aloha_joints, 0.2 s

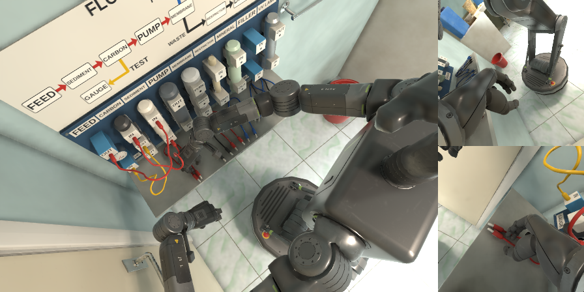R joints 64 -8 -81 46 -100 47 150, 498 180 25, 0 -1 -100, 24 97 -1, 20, tips 15 29 124, 24 64 126, 6 65 125, -10 40 66, -22 39 60. L joints 45 73 -66 105 -69 73 86, 298 307 61, 0 0 -100, 42 91 0, 20, tips 15 -29 125, 24 -64 125, 6 -65 125, -10 -40 66, -22 -39 60. Torso joints 378. Base. Camera 151 279 972, 31 -23 -92, -79 -61 -11
[0.788, 1.268, -1.156, 1.833, -1.208, 1.281, 1.506, 0.21, 0.015, -0.029, 0.125, 0.024, -0.064, 0.125, 0.006, -0.065, 0.125, -0.010, -0.040, 0.066, -0.022, -0.039, 0.060, 1.110, -0.140, -1.412, 0.810, -1.752, 0.828, 2.623, 0.21, 0.015, 0.029, 0.124, 0.024, 0.064, 0.126, 0.006, 0.065, 0.125, -0.010, 0.040, 0.066, -0.022, 0.039, 0.060, 0.378, 0.000, 0.000, 0.000]

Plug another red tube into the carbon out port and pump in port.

[0.787, 1.268, -1.157, 1.833, -1.208, 1.280, 1.505, 0.21, 0.015, -0.029, 0.124, 0.024, -0.064, 0.125, 0.006, -0.065, 0.126, -0.010, -0.040, 0.067, -0.021, -0.039, 0.060, 1.115, -0.137, -1.459, 0.795, -1.704, 0.794, 2.607, 0.21, 0.015, 0.029, 0.124, 0.024, 0.064, 0.125, 0.006, 0.064, 0.125, -0.010, 0.040, 0.067, -0.021, 0.039, 0.060, 0.379, 0.000, 0.000, 0.000]
